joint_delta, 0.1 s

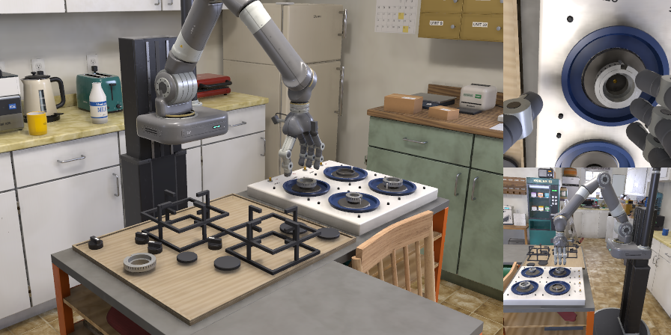R joints -7 25 8 114 -16 47 -90, 533 119 132, 1 2 -100, -8 100 2, 88, tips 0 -57 176, 30 55 178, 0 54 178, -30 55 178. Torso joints 810. Base. Camera 1625 -1164 645, -68 67 -30, 70 71 0

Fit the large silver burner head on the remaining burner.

R543477483507503519480501t500499500i500500500m500500500r500500500 B500500500
